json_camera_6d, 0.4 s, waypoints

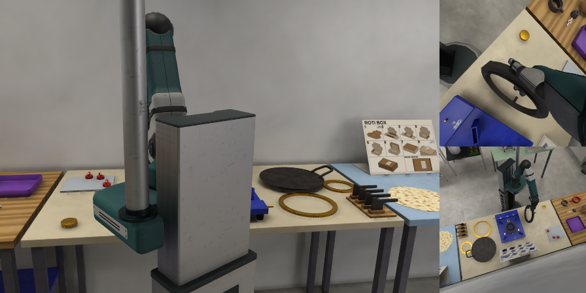R -259 73 1435, 58 77 27, -81 59 7, 0, tips 66 95 79, 22 62 95, 5 58 92. Base. Camera 1464, 3 -97 -26
{"arm": {"position": [-0.259, 0.073, 1.435], "rotation": [0.105, 0.252, -0.962, -0.808, 0.585, 0.065], "gripper": 0.000, "thumb": [0.066, 0.095, 0.079], "index": [0.022, 0.062, 0.095], "middle": [0.005, 0.058, 0.092]}, "base": [0.000, 0.000, 0.000]}

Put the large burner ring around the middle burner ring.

{"arm": {"position": [-0.218, 0.045, 1.443], "rotation": [0.106, 0.260, -0.960, -0.810, 0.582, 0.068], "gripper": 0.000, "thumb": [0.064, 0.096, 0.080], "index": [0.022, 0.060, 0.093], "middle": [0.005, 0.057, 0.090]}, "base": [0.000, 0.000, 0.000]}
